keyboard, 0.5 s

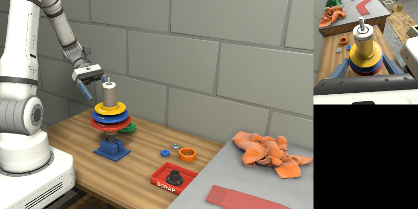R -204 413 1085, 57 61 -55, -70 0 -72, 90. Camera 643, 1 38 92, 100 -2 0

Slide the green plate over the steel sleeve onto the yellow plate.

> d13 f34 w68 q4
